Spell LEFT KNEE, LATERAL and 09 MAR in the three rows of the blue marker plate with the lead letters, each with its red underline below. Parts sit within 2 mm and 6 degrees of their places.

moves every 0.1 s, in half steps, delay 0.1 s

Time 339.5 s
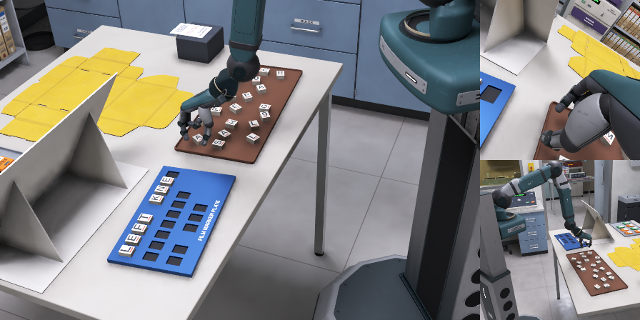C537 R463723569489598481414500551021t515522624i515572626m506543574e515586562

R563500621502528499500
R562500617502528499500
R561502611502526499500
R553506597502524499500
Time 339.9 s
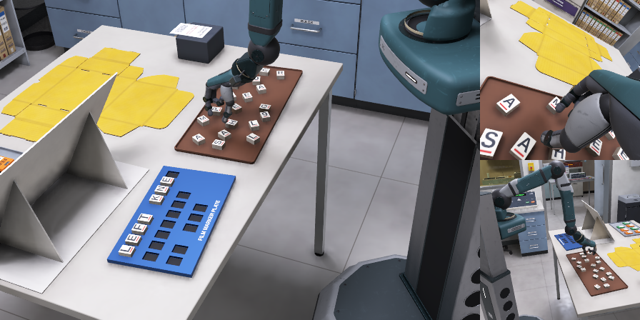C537 R475723591486598484425500566021t515522624i515572626m506543574e521585578

R539512577499518498500
R527512556501512497500
R519508533502508499500
R510504517
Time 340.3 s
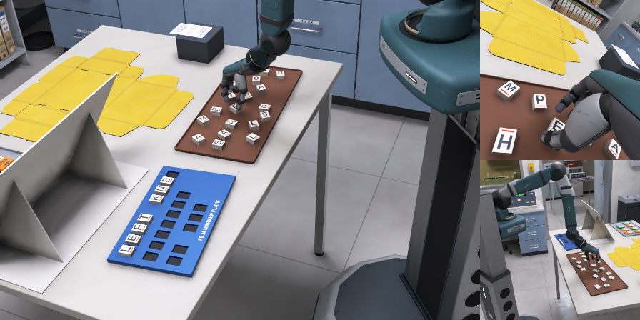C537 R484724610484598487436500577021t515522624i515572626m506543574e527587589

hold
hold
hold
R500516500t500505500i500495500
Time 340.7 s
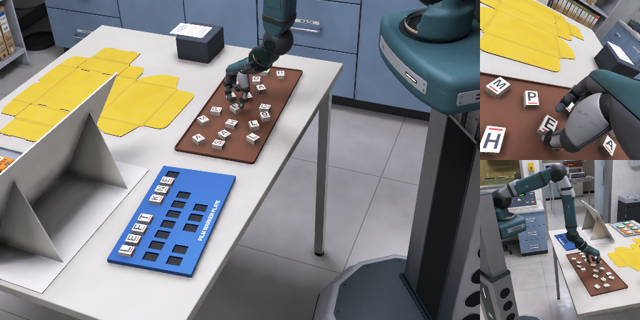C537 R486725613484598488438500579021t515522624i515572626m506543574e527588590

R500530500
R501524497t500505500i500494500
Rt500505500i500494500
Rt500502500i500499500
